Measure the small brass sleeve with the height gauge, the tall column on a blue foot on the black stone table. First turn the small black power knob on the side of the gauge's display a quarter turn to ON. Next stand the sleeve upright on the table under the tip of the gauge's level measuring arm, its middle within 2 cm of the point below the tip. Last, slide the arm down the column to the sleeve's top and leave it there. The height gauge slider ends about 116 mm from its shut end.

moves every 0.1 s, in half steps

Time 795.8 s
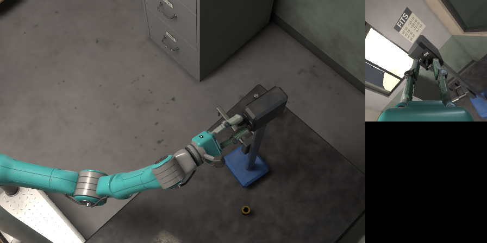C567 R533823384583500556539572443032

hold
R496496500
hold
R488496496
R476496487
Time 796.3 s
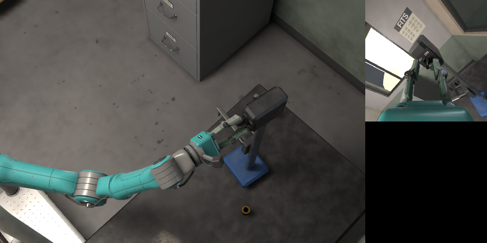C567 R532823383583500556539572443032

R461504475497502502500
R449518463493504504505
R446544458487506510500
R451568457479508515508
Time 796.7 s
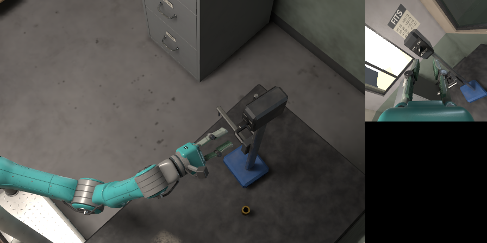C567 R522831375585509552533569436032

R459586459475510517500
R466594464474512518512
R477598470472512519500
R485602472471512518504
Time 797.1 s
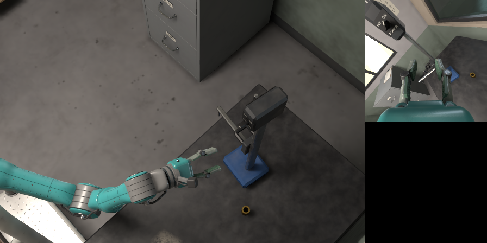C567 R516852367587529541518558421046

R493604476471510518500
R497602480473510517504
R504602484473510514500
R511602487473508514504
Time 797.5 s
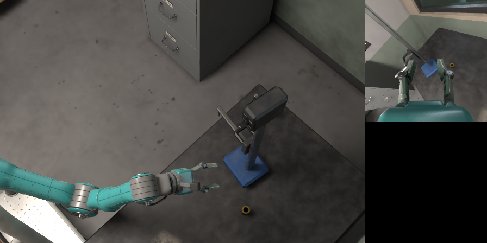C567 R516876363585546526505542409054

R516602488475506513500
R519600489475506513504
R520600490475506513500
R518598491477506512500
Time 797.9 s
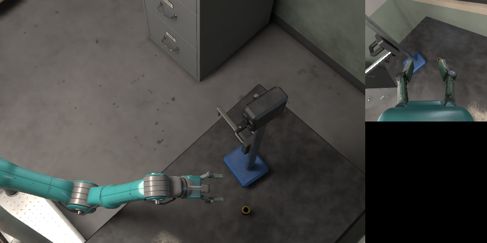C567 R521900360580558513498524403059

R520600490478506511500
R521598492478506511500
R523598491478506511500
R525596492482506509500
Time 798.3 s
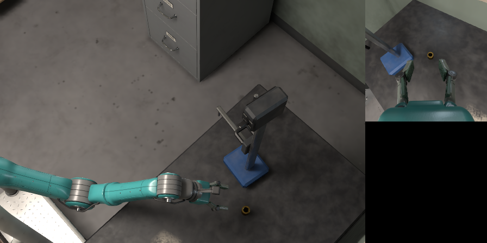C567 R527922358575566500493508401059

R525590494486504508500
R522576494490502506500
R517556494492502502500
R513536499
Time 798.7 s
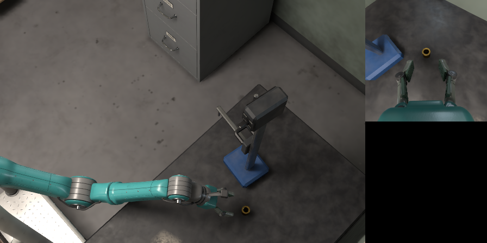C567 R532939357572569494491500400059

R507518500
hold
hold
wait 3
R499496498
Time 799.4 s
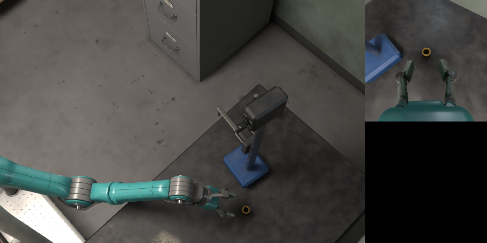C567 R533940357572569494491500400059

hold
hold
R500496500
R507504500
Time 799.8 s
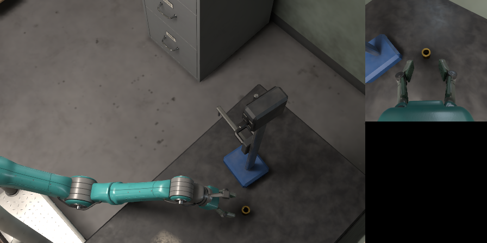C567 R534941357572569494491500400059

R518514499500500500495
R530528496
R541538494500500500493
R545540496
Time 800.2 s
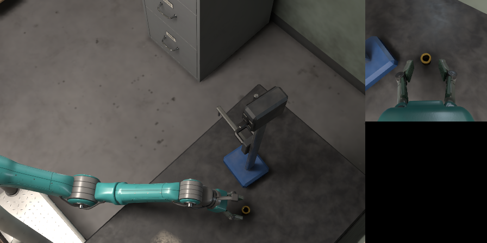C567 R542948356572569494491500400059

R540536497
R529528498
R518518499
R506506499
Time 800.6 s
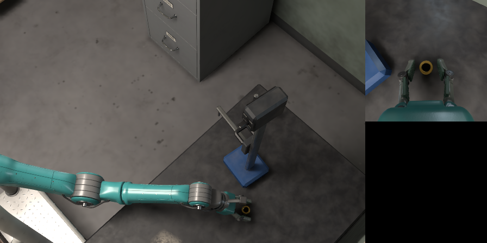C567 R548955356572569494491500400052

hold
R497496499
R498498501500500500469
hold
hold
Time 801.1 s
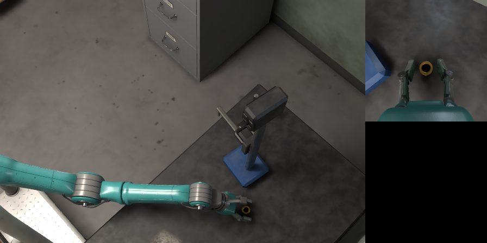C567 R548955356572569494491500400051

hold
R497496499
hold
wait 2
R495482503
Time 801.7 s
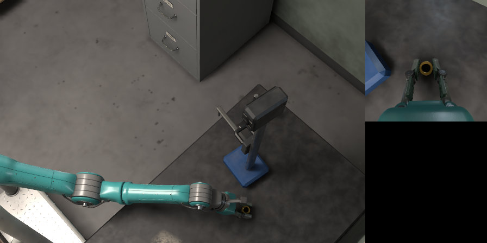C567 R548955356572569494491500400029

R492466507
R485450521
R478440537
R468438555
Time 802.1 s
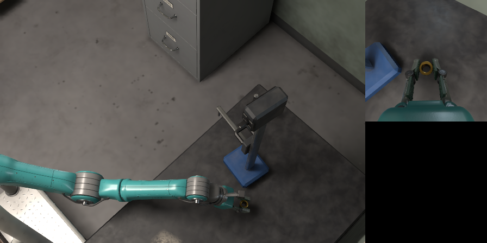C567 R546945360572569494491500400029

R460442569
R456454581
R454466586
R454478589
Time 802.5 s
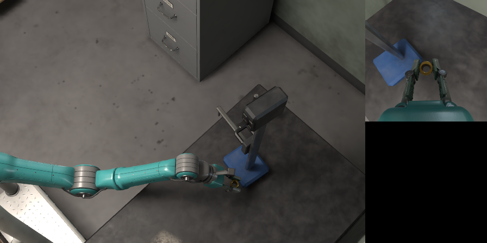C567 R537936377572569494491500400029

R453488592
R454498594
R454504594
R459508595
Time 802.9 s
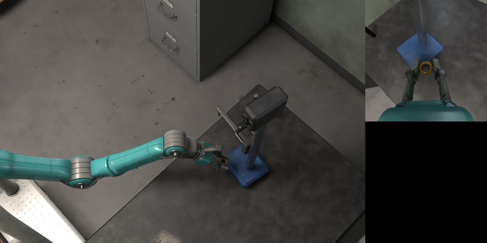C567 R527935398572569494491500400029

R464514595
R471520595
R478526595
R491530592
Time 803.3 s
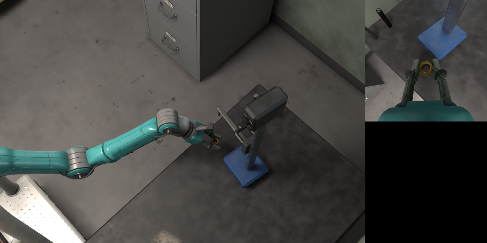C567 R521940419572569494491500400029

R505534588500498500500
R519534573
R526532554
R525524534
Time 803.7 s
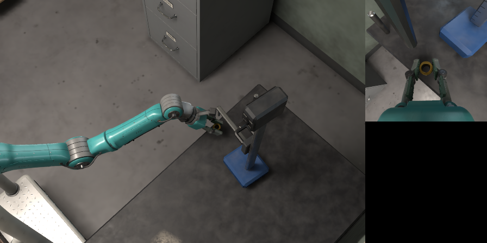C567 R525949436572569494491500400029

R518514517
R509504506
hold
hold
hold
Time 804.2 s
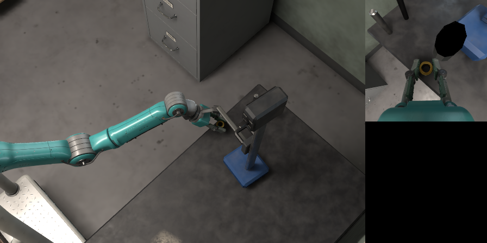C567 R528951438572569494492500400029

hold
R498498497
R500498496
hold
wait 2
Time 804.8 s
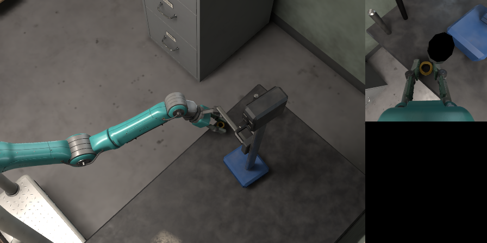C567 R528952438572569494492500400029

R497506499
R496514500
R496512500
R498506501499500498517
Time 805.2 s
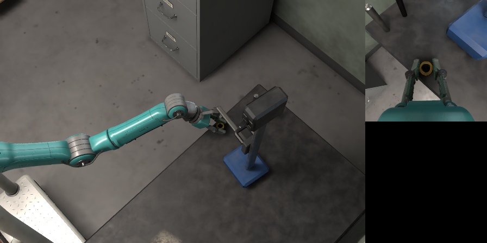C567 R528954438572569494492500400029

hold
R497498499
hold
hold
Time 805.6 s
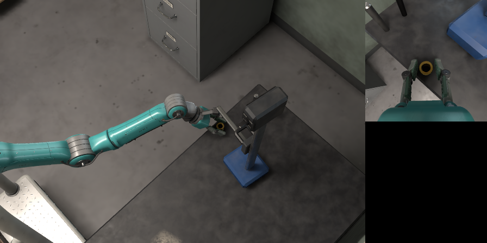C567 R528955438572569494492500400045

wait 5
R498496501
hold
hold
hold
R487488501
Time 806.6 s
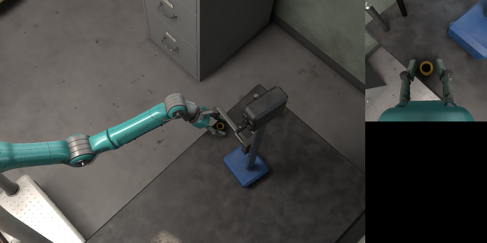C567 R528955438572569494492500400046

R475476501
R463460501502502499500
R455446504503504501500
R456428505503508501500
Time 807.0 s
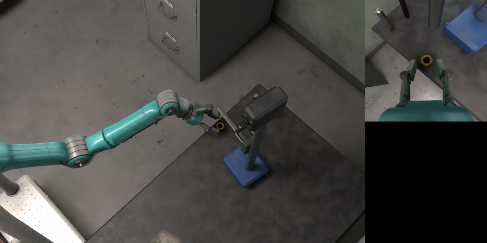C567 R520947439572569494491501400046

R463412504504514500510
R473404505508520498500
R484398505509526495521
R494396501507528496500
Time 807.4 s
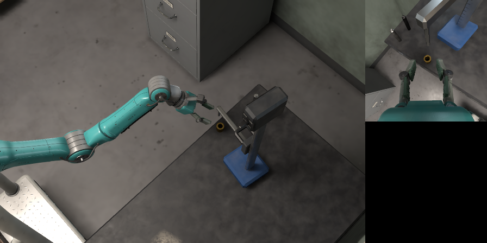C567 R514927440573568487477506403054

R502396499507530496524
R511402491509532495500
R521408480506534494513
R529416463503534493500
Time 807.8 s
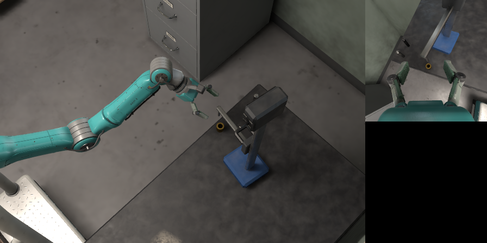C567 R517906438570566473454513412085

R537424449503532493505
R544434438501530495500
R545444435500526493500
R541460437500518493500
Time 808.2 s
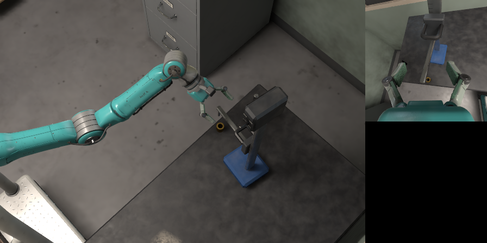C567 R527891426565563458436517425090

R536474443500512496500
R526486458
R514492473
R506496487
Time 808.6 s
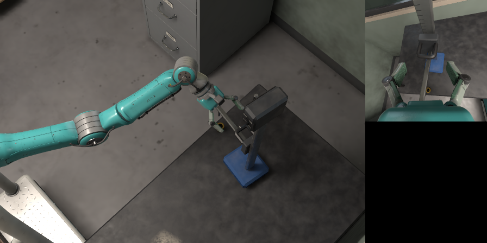C567 R533888416564562455432517429090

hold
hold
hold
R506508491500500500497
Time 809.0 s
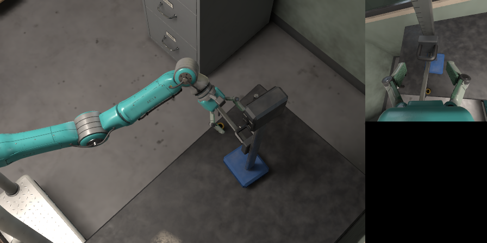C567 R534888415564562455432518428090

R518518484500500500494
R531528474
R536534471
R531530474
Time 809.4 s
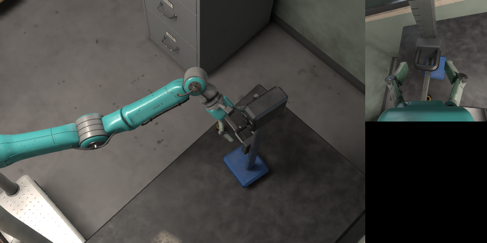C567 R541896410564562454432517429084

R522520482
R509508492
hold
hold
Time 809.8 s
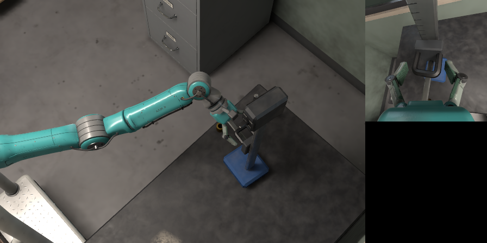C567 R544898408564562455432517429084

R496496498500500500469
hold
R497496499
hold
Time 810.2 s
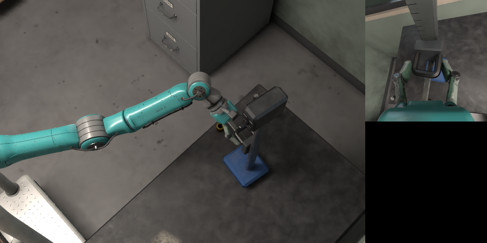C567 R544898408564562455432517429067

hold
R496496498499500498500
hold
hold
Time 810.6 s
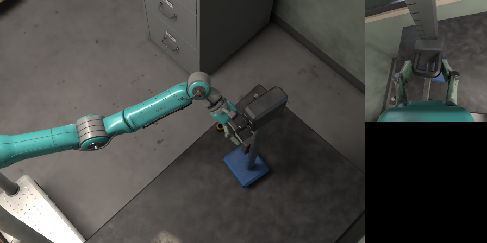C567 R544898408564562454432518429067

R496510498
R496528498
R496550498
R496564498
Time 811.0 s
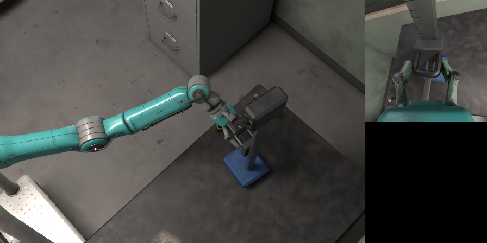C567 R544906408564562454432519429066

R496572498
R496572498
R496568498
R496560498
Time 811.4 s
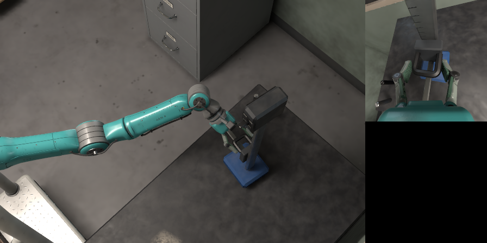C567 R544921408564561454432519430066

R496540498
R496524498
R496514498
R496510498
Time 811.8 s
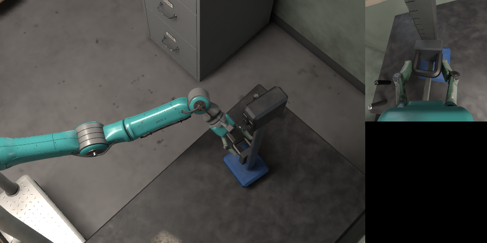C567 R544926408564562454432519430066

hold
R496502498
hold
hold
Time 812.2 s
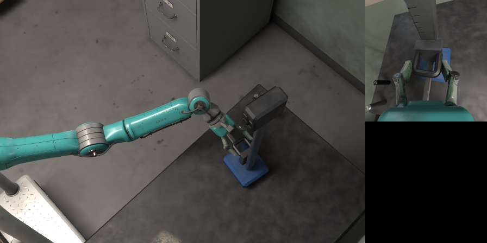C567 R544927408564562454431519430066

hold
R497496499500500500500
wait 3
R497496499498498501524
hold
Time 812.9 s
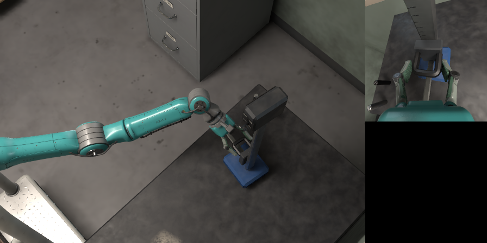C567 R544927409564562454431519430066

hold
hold
hold
hold
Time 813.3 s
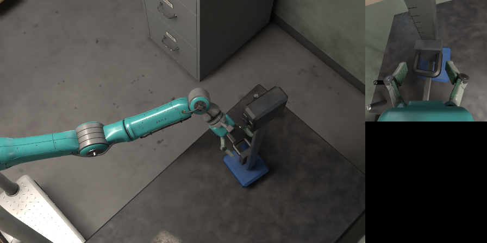C567 R544927408564562454431519430090

hold
R492490502
R485482507498498501500
R475470513
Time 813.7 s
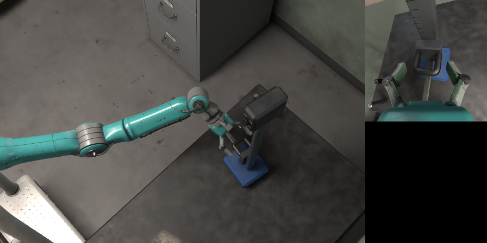C567 R542925409564562454432518429090

R466460521
R458450528
R455440530
R456444527
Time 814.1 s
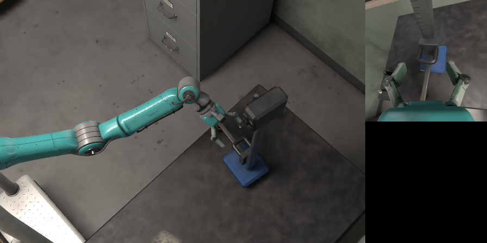C567 R534915415564562455432518429090

R462452523
R473464517
R480474512
R487484506
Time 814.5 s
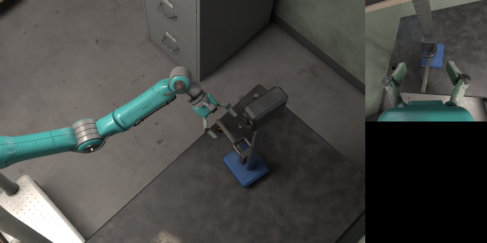C567 R528907419564562454432518429090

hold
hold
hold
hold
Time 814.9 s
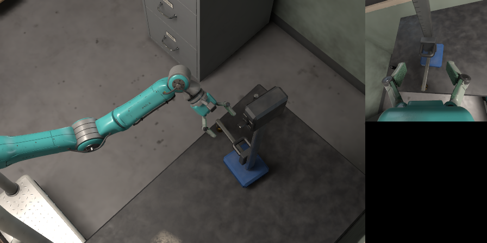C567 R528907420564562454432518429090

hold
hold
hold
hold
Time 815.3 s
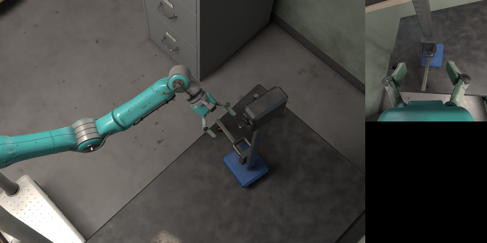C567 R528907420564562454432518429090

done
